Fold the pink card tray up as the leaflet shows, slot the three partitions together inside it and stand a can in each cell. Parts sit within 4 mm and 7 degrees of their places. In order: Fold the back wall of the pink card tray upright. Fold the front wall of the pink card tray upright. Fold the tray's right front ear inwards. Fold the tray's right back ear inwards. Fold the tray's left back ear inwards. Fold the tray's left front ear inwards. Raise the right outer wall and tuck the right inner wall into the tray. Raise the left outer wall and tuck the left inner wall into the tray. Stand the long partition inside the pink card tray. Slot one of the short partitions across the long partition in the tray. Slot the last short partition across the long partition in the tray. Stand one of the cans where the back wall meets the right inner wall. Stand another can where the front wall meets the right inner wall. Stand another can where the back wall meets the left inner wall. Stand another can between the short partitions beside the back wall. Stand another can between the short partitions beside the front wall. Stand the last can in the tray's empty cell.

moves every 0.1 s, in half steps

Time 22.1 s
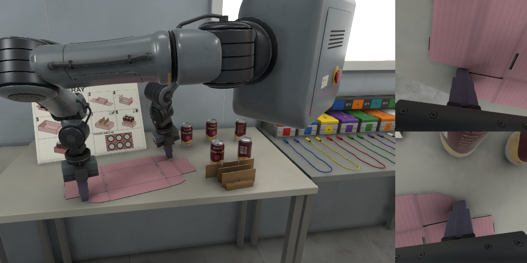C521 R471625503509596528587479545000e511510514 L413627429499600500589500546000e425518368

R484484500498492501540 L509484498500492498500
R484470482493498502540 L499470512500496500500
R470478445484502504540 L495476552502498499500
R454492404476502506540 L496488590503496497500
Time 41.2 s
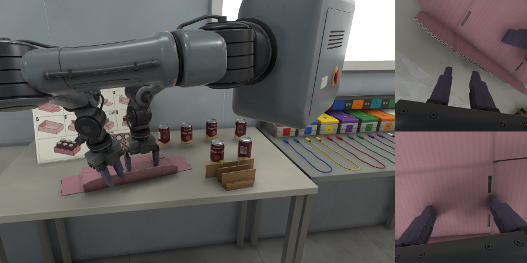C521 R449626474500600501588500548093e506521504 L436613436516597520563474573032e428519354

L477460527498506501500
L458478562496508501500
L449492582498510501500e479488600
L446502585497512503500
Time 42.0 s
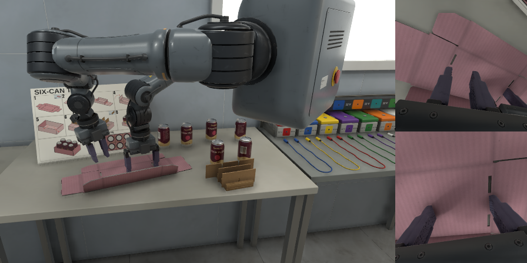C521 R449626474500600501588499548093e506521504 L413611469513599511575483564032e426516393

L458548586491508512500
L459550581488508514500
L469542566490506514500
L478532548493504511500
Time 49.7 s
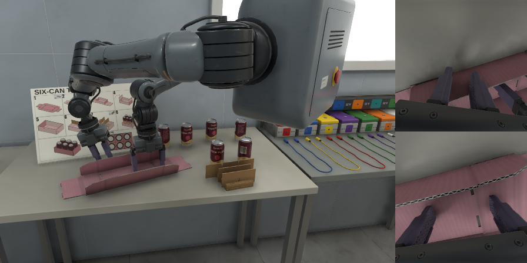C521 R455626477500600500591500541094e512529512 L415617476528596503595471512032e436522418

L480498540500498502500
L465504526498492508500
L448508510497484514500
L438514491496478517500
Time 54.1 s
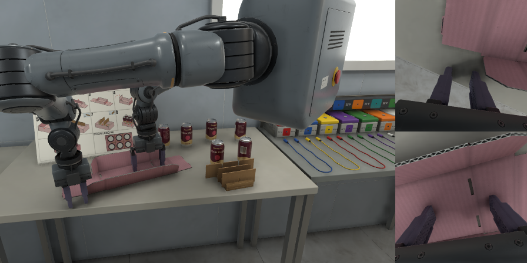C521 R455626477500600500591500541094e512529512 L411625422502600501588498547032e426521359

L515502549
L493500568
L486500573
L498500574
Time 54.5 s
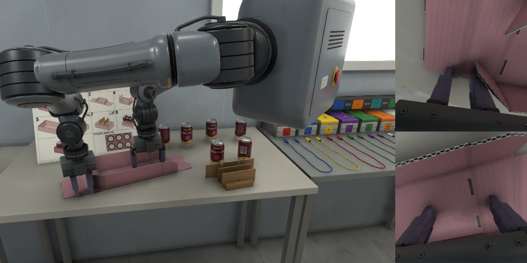C521 R455626477500600500592500540094e512529512 L410625437502600501588497547032e425522371

L515502565
L531500555
L546500540
L552502521
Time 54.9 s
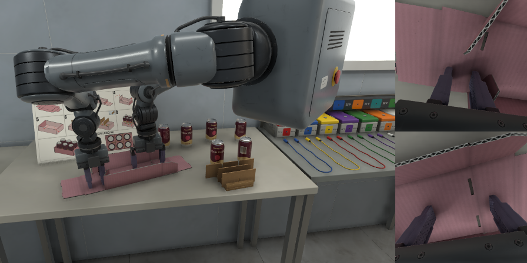C521 R455626477500600500592500540094e512529512 L417625448502600501588498547032e425524381

L533502506
L490502498
R512512503500498498460 L455494491500500500540
R524498502500488498460 L440482483500500500540
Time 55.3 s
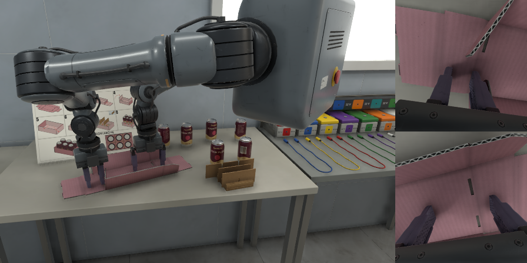C521 R456626477501600500591499542094e512529513 L413624447502600501588498547032e425524382

R547490510500486498460 L444458486500500502540
R567492529500492500500 L452426500498500501540
R583498539500498502460 L480420522498500501540e500440518
R596502530500500502460 L533448541500500502540e499452529
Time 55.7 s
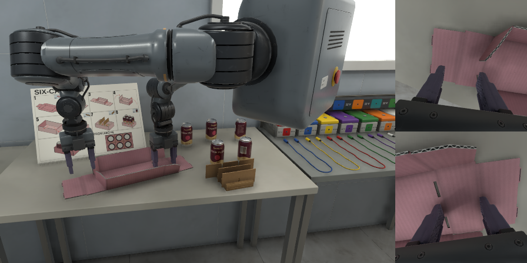C521 R471625483500600500588500547056e520528525 L406610449501600501588499547063e425515382

R595502509500500500469e546490555 L571480547500500502538e503468538
R578502495e525480531 L588504545e503488538
R547500493e513484516 L569526536e504510534
R522502495e505494505 L534560519e503532528
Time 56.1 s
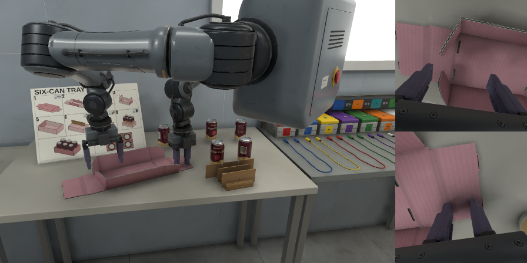C521 R485625483500600500588500547032e527526534 L421611457500600500588500547094e425512390

Re500496502 L511576505e506548516
L500570500e505548512
L498554500
L498538500
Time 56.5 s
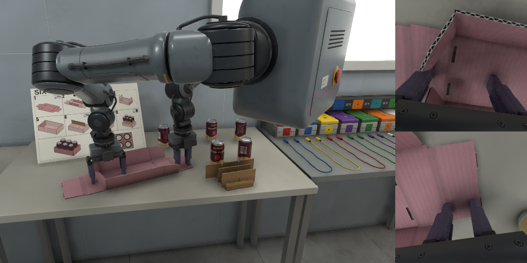C521 R486625482500600500588500547032e527525534 L422626458500600500588500547093e427521393

L500526498
hold
hold
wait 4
R503498503
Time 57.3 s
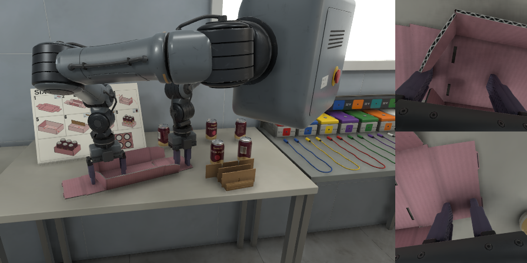C521 R486625482500600500588500547032e527525534 L422626458500600500588500547093e427522394

hold
hold
hold
R518500478
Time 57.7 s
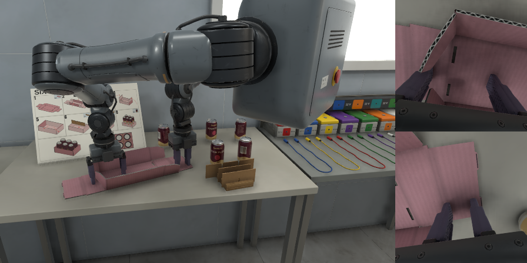C521 R486625482500600500588500547032e527525534 L422626458500600500588500547093e427522394

R534500453
R541500434
R536500431e465490467
R504502450e462480464
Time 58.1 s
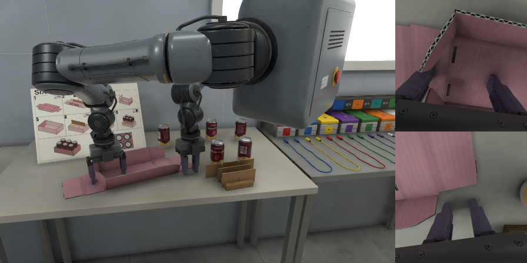C521 R494625468500600500588500547032e523526529 L422626458500600500588500547093e427522394

R469500482
R456500518
R458500545
R454498552
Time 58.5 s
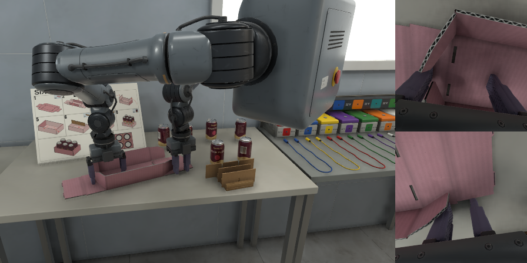C521 R484625473500600500588500547032e520524527 L422626458500600500588500547093e427522394

R450498543
R444500525
R444500509500502500500
R449500489
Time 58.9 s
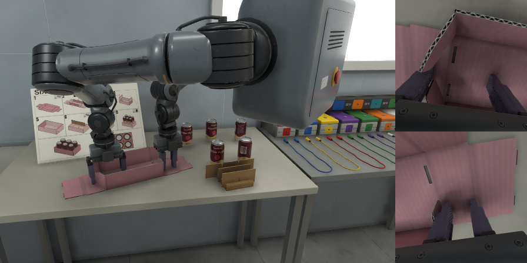C521 R472625477500600500589500546032e518523524 L422626458500600500588500547093e427522394

R457500475
R468500463
R480500466
R500500498
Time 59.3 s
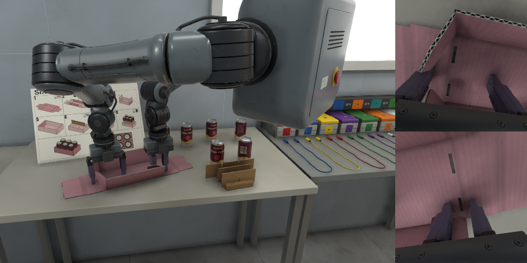C521 R465625471500600500589500546032e513524516 L422626458500600500588500547093e427522394

R523500533
R545502550e532488551
R555502553
R550500572505500503500
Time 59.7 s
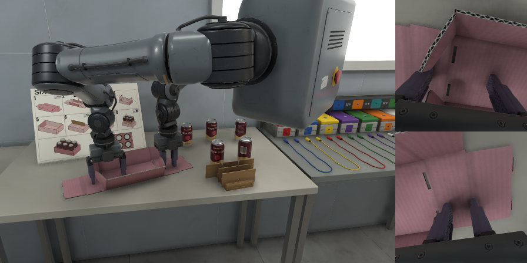C521 R474625482500600501589500546032e519522526 L422626458500600500588500547093e427522394

R536500594511500507500e551496558
R515500605513500505500
R496502606513500505500
R475500601513500507500
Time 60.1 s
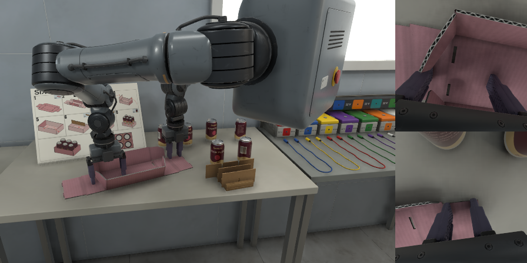C521 R476625504494599510589500546032e529520536 L422626458500600500588500547093e427522394

R461500589511500505500
R450500551
R449500506
R480500464496500499500
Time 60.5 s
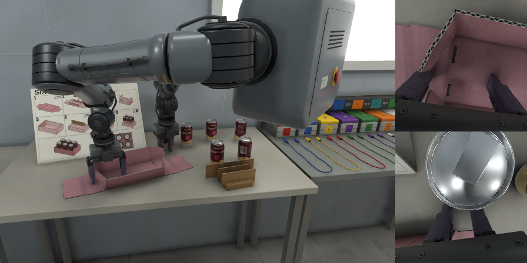C521 R466625513493599514589500546032e527520534 L422626458500600500588500547093e427522394

R516502436491500496500
R527502424484500492500
R520502420480500489500
R501500428485500492500e474508473
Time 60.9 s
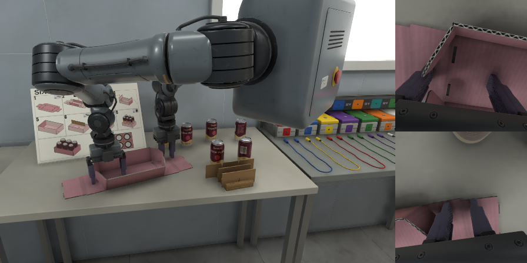C521 R470625496499600502589500546032e525522532 L422626458500600500588500547093e427522394

R481500435e468504463
R463500451498498500500e464504456
R454502470e462502453
R449500489e468494457
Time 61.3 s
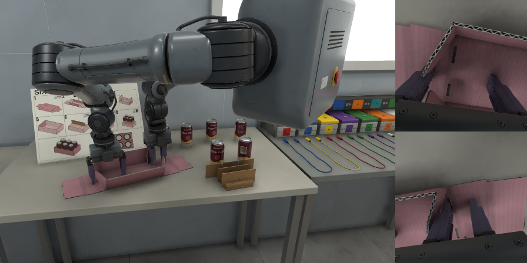C521 R462625487500600500588500547032e517523523 L422626458500600500588500547093e427522394

R456498501e474490465
R493498502e495496495
R535500501e515500524
R558502508
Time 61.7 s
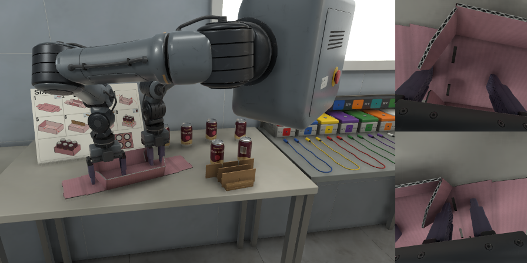C521 R462625487500600500588500547032e516522521 L422626458500600500588500547093e427522394

R558494517
R544466513
R526438502
R499432481
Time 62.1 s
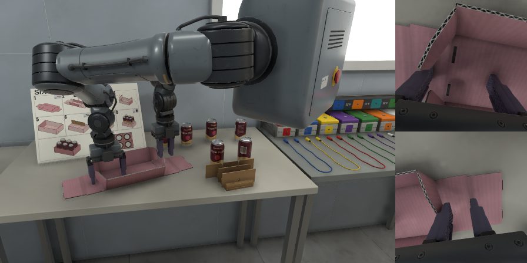C521 R469616488499600500588501547032e522517530 L422626458500600500588500547093e427522394

R478444464e474458473
R468466457e462460453 Le501512502
R468486463500508498540e466480456
R483498479500544498540e481508477
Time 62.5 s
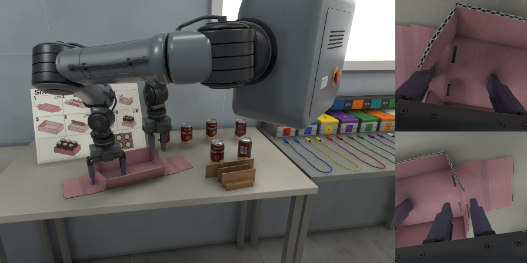C521 R462609480500600500591500540032e515510522 L422626458500600500588500547093e427522394

R496500493500582500540e495504495 Le502514500
R502502500500600500540e501504502 Le502512499
R502500500498602500540e501498502
R502502500498602500540e499504504
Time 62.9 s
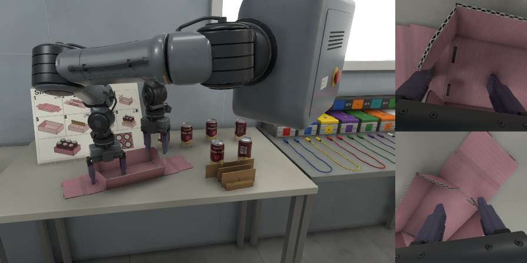C521 R462609480500600500595500467063e515511521 L422626458500600500588500547093e427522393

R502500500500602500538e500498500
R502500500500602500500e500498500
R504502501500596500500e500496500
R502502500500560500500
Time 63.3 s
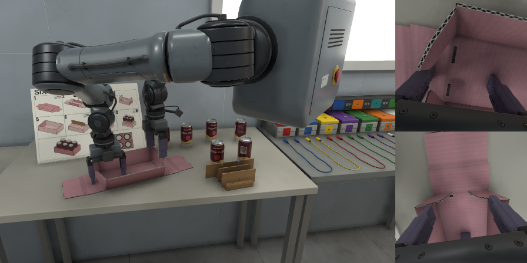C521 R462610480500600500549500413094e515511521 L422626458500600500588500547093e427522394

hold
hold
R503500503500500500500
hold
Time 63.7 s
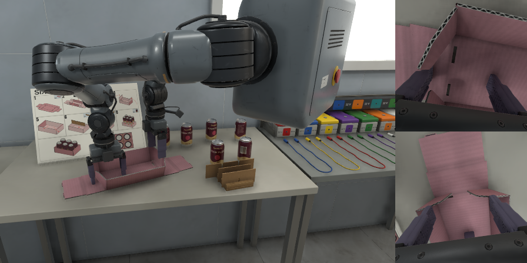C521 R462609480500600500546500411094e515511521 L422626458500600500588500547093e427522394

R502502500
R504508501
R507516504 L502518499
R505518503 L502496500
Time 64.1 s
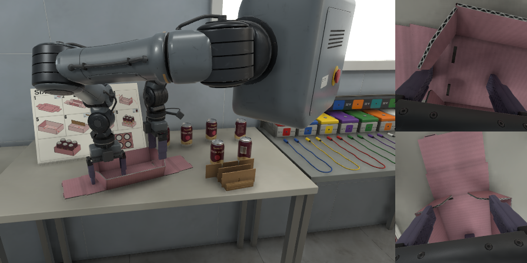C521 R463611480499600500546500411094e515512522 L422626458500600500588500547094e427522394

R502516500500500500486 L503468503
L503430503
R501518496500498498471 L496412499500500500460
R499520496 L473434477500500498460
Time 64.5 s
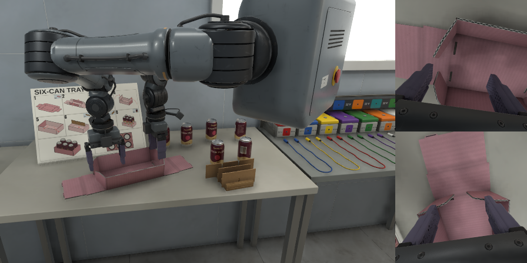C521 R463611480500600501547501411079e515512521 L422613458500600500588500547094e426515391

R500518494498500500472 L449466456500500498460
R498518493 L435492440500500498460
R497516495500500502487 L433510438500500498460
R498518493 L452540443500500498472
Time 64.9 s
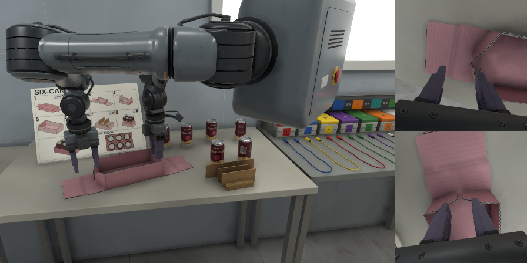C521 R462614480500600500547500412037e514513520 L408611445502600501588498547044e424513381

R499516496 L478566455e499522481
Re497504495 L495568470e500524490
R501514496 L501550480
L503528488
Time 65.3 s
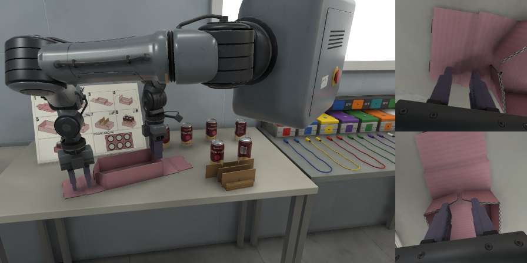C521 R462614479500600501547501412036e514513520 L406623440502600501588498547032e425518377

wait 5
L500500498
hold
hold
R501514496498500500505 L514504512498500501500
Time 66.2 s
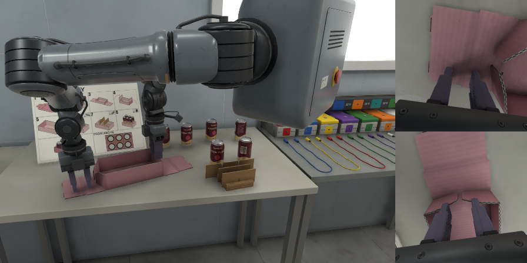C521 R462614479500600500547500412036e514513520 L406624440502600501588498547032e425519377

L531508526
R503514497 L541508533500502502500
L544504532500500502500
L546502524500500502500
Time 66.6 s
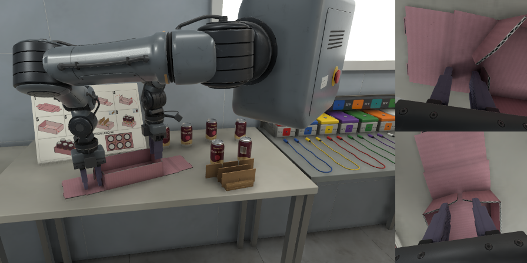C521 R462613479500600500546500411039e514513520 L414625446500600500588500547032e425520383

L548502514
L547502501
L536502495
L497502495
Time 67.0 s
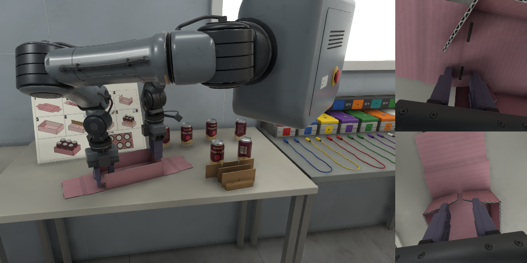C521 R462613479500600500546500411040e514513520 L423625448500600500588500547032e425521383

L457500499
L432500493
L423500487
L429500505
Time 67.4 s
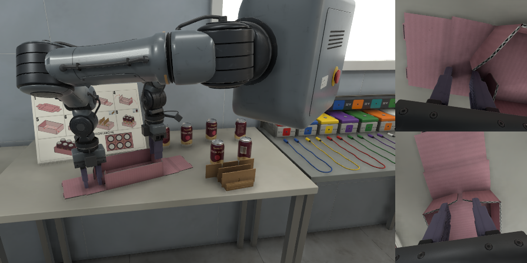C521 R462613479500600500546500411039e514513520 L410625447500600500588500547032e425520384

L445500531
L483502549
L521502555
L546502549
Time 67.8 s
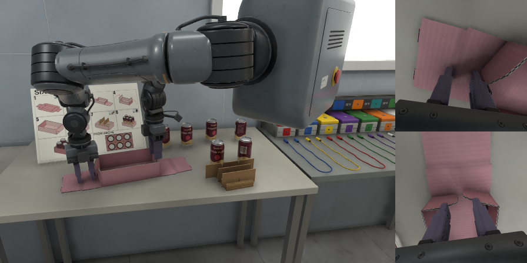C521 R461613479500600500546500411040e514513520 L405625456500600500588500547032e427522394

L554500540
L544500540e508496535
L527500540e509496537
L502498507
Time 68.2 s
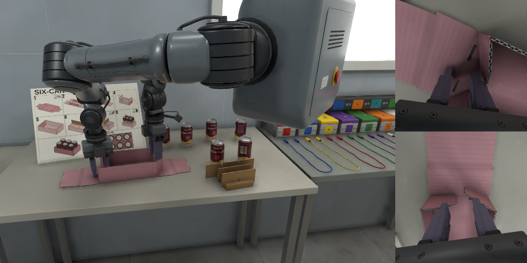C521 R461614479500600500546500411040e514513520 L414625464500600500589500546032e429522401

L482500467
L460500447
L448500444
L436500443
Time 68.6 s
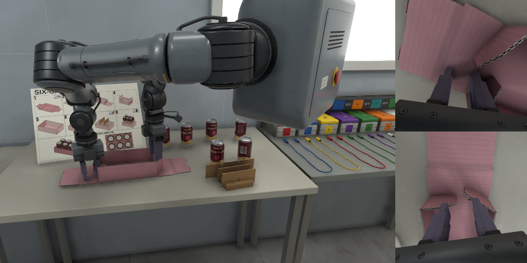C521 R461614479500600500546500411040e514513520 L406625456500600500588500547032e427521394

L428500441
L425498438
L427498438
L436500449
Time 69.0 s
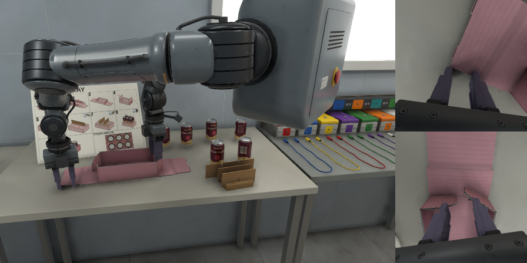C521 R461614479500600500546500411040e514513520 L390624442500600500588500547032e426520388

L456500462
L479500478
L493500494
hold
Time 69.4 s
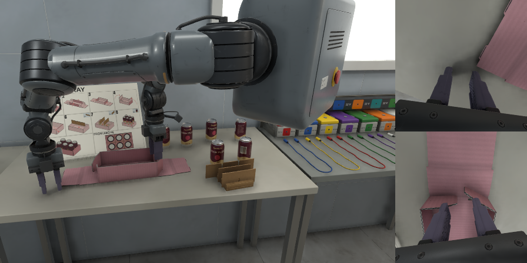C521 R461614479500600500546500411040e514513520 L383624437500600500588500547032e425520387

hold
L502502499
hold
L502502499
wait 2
L500502525504500501500
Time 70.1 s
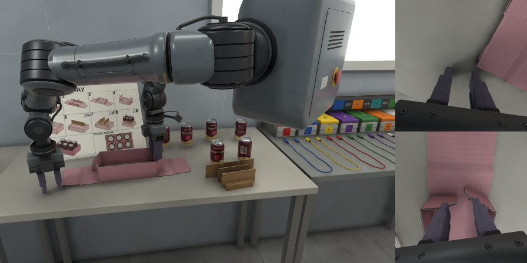C521 R461614479500600499546500411040e514513520 L384624437500600500588500547032e425520387

L497500553507500504500
L498498576511500507500
L495498587513500507500
L495500594515500508500
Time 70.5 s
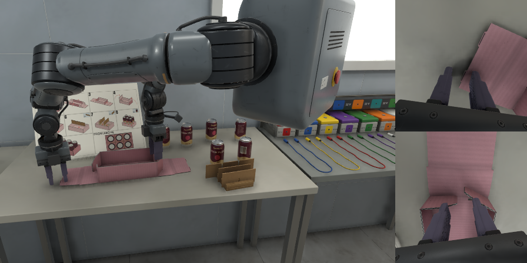C521 R462614479500600500546500411040e514513520 L382624453496600508588500547032e427522395

L495498594515500508500
L494498591515500508500
L495500585515502508500
L497512561511502507500
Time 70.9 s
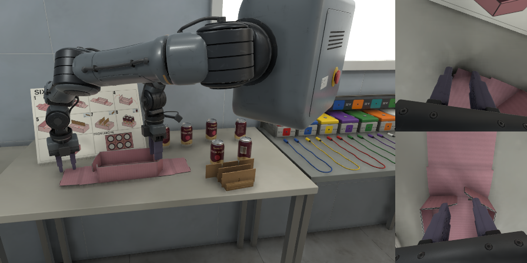C521 R461614479500600499546500411040e514513520 L381624473490598519589500546032e431526407

L499520531
L503516495498500500500
L510510469495500497500
L512512451493500494500
